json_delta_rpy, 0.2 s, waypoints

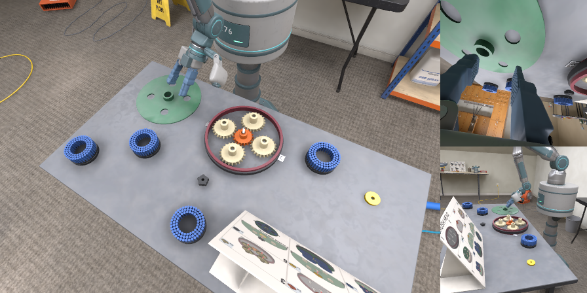R 453 -38 70, 60 -14 -78, 24 97 1, 62. Base. Camera 871 437 694, -41 -31 -86, -54 84 -5

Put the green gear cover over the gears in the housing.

{"arm": {"position": {"x": -2.2, "y": -37.9, "z": -6.1}, "rotation": {"roll": 0.0, "pitch": 0.0, "yaw": -6.4}}}
